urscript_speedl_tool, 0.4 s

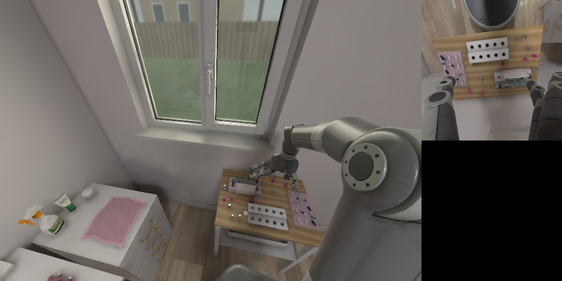R 329 598 436, 0 100 0, -94 0 35, 152, tips 0 -91 176, 30 123 159, 0 88 178, -30 122 159. Base. Camera 891, 0 62 79, 100 0 0

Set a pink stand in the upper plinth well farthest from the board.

speedl(in_tool([-0.065, 0.096, -0.011, -0.10, 0.02, -0.58]), a=5)
rq_move(51)
set_thumb([0.000, 0.024, -0.001])
set_index([0.000, 0.000, 0.000])
set_middle([0.000, -0.036, -0.002])
set_ring([0.000, 0.000, 0.000])
set_base([0.000, 0.000, 0.000])
